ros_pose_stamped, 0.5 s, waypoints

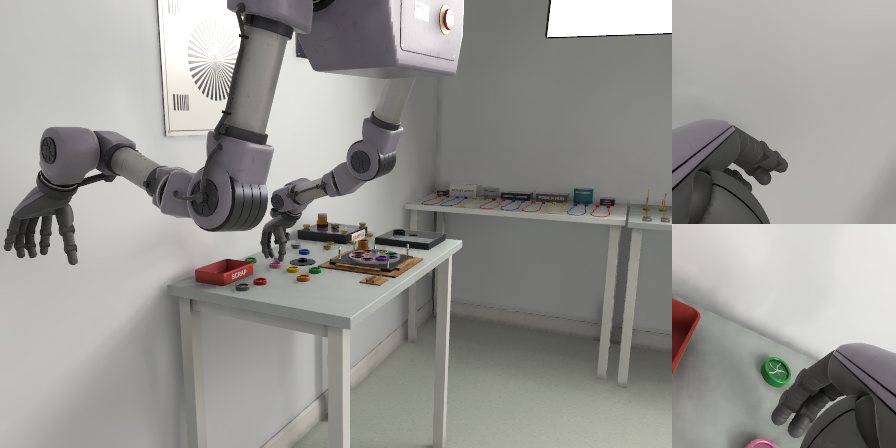R 567 -369 37, 0 0 -100, 97 -24 0, 42, tips 15 18 124, 23 75 126, 5 75 125, -11 40 66, -27 38 59. L 511 317 190, 0 0 -100, -100 0 0, 96, tips 15 12 123, 26 -105 124, 5 -106 125, -16 -106 122, -40 -102 103. Base. Camera -478 850 434, 55 -81 -19, -83 -56 0
right_pose: {position: {x: 0.5672, y: -0.3685, z: 0.0370}, orientation: {x: -0.788, y: -0.615, z: -0.002, w: 0.002}}
right_gripper: {position: 0.0417}
right_thumb: {thumb_x: 0.0149, thumb_y: 0.0183, thumb_z: 0.1242}
right_index: {index_x: 0.0230, index_y: 0.0752, index_z: 0.1256}
right_middle: {middle_x: 0.0050, middle_y: 0.0749, middle_z: 0.1254}
right_ring: {ring_x: -0.0113, ring_y: 0.0401, ring_z: 0.0657}
right_little: {little_x: -0.0270, little_y: 0.0375, little_z: 0.0595}
left_pose: {position: {x: 0.5113, y: 0.3174, z: 0.1900}, orientation: {x: -0.707, y: 0.707, z: 0.000, w: 0.000}}
left_gripper: {position: 0.0960}
left_thumb: {thumb_x: 0.0150, thumb_y: 0.0120, thumb_z: 0.1231}
left_index: {index_x: 0.0259, index_y: -0.1054, index_z: 0.1244}
left_middle: {middle_x: 0.0050, middle_y: -0.1062, middle_z: 0.1253}
left_ring: {ring_x: -0.0161, ring_y: -0.1063, ring_z: 0.1217}
left_little: {little_x: -0.0397, little_y: -0.1020, little_z: 0.1032}
base: {forward: 0.0000, left: 0.0000, turn_left: 0.000}

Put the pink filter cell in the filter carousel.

right_pose: {position: {x: 0.5683, y: -0.3688, z: 0.0171}, orientation: {x: -0.788, y: -0.615, z: -0.002, w: 0.002}}
right_gripper: {position: 0.0423}
right_thumb: {thumb_x: 0.0149, thumb_y: 0.0183, thumb_z: 0.1243}
right_index: {index_x: 0.0228, index_y: 0.0749, index_z: 0.1256}
right_middle: {middle_x: 0.0050, middle_y: 0.0748, middle_z: 0.1255}
right_ring: {ring_x: -0.0114, ring_y: 0.0402, ring_z: 0.0655}
right_little: {little_x: -0.0271, little_y: 0.0375, little_z: 0.0591}
left_pose: {position: {x: 0.5115, y: 0.3174, z: 0.1901}, orientation: {x: -0.707, y: 0.707, z: 0.000, w: 0.000}}
base: {forward: 0.0000, left: -0.0001, turn_left: 0.000}
